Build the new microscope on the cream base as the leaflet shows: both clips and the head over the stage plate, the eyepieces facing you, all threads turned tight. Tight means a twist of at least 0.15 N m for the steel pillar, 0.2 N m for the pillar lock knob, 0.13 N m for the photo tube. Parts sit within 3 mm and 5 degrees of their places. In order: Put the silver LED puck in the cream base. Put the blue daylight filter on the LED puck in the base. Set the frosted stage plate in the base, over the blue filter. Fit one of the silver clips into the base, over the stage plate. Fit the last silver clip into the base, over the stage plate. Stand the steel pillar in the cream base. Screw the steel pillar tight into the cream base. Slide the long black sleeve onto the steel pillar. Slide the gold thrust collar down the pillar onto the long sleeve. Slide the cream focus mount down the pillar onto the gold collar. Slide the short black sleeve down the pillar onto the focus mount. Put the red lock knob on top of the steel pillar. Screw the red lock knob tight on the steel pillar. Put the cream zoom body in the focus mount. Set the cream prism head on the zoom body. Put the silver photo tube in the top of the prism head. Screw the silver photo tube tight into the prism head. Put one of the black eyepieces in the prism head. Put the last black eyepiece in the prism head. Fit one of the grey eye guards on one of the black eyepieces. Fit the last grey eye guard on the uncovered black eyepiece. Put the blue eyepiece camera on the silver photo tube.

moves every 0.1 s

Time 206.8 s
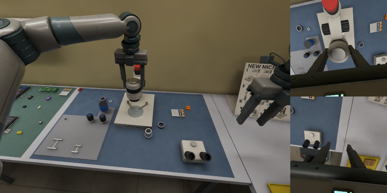C542 R596596321500600500600500494059e660531265 L486595372500600500600500491071e411531332

hold
hold
hold
R499499499
L499499498
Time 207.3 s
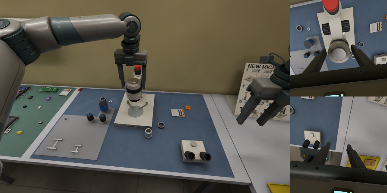C542 R596596321500600500600500494059e660531266 L486595372500600500600500491088e411531332

hold
hold
hold
R490495498 L499479499e504487498
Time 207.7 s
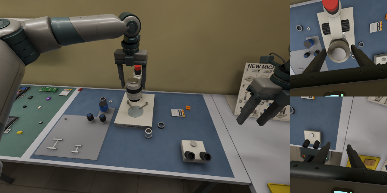C542 R596596321500600500600500494059e660531266 L486595372500600500600500491088e411531332

R479494497 L498459499e504478495
R462502495 L490441496501500500500e499469490
R449515494500499500540 L478441492e489472487
R440528494500498500540 L457453486e468480481
